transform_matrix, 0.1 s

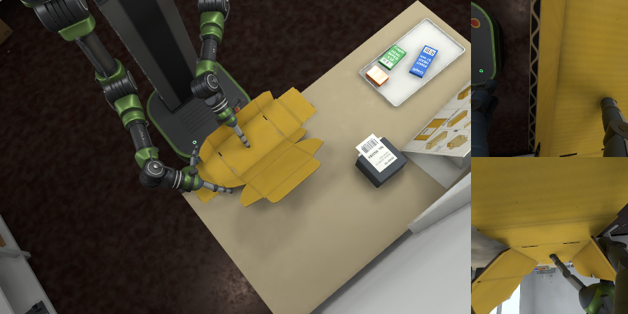R 545 -159 854, 0 77 -63, -100 0 0, 126, tips 0 -100 129, 12 69 147, -12 100 130. L 466 -13 820, 20 0 -98, 98 1 20, 126, tips 0 76 146, 12 -74 147, -12 -74 147. Base. Camera 1071 -209 2334, -33 8 -94, 61 78 -14
right matrix: 0.001 -1.000 0.004 0.545 -0.635 0.002 0.773 -0.159 -0.773 -0.003 -0.635 0.854; gripper: 0.126; thumb: 0.000 -0.100 0.129; index: 0.012 0.069 0.147; middle: -0.012 0.100 0.130
left matrix: -0.006 0.980 0.200 0.466 1.000 0.006 0.004 -0.013 0.002 0.200 -0.980 0.820; gripper: 0.126; thumb: 0.000 0.076 0.146; index: 0.012 -0.074 0.147; middle: -0.012 -0.074 0.147
base: 0.000 0.000 0.000

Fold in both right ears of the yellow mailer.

right matrix: 0.000 -1.000 0.003 0.545 -0.627 0.002 0.779 -0.158 -0.779 -0.002 -0.627 0.860; thumb: 0.000 -0.084 0.140; index: 0.012 0.052 0.152; middle: -0.012 0.088 0.139
left matrix: 0.001 0.988 0.154 0.464 1.000 -0.002 0.006 -0.013 0.006 0.154 -0.988 0.811; gripper: 0.118; thumb: 0.000 0.063 0.150; middle: -0.012 -0.073 0.147
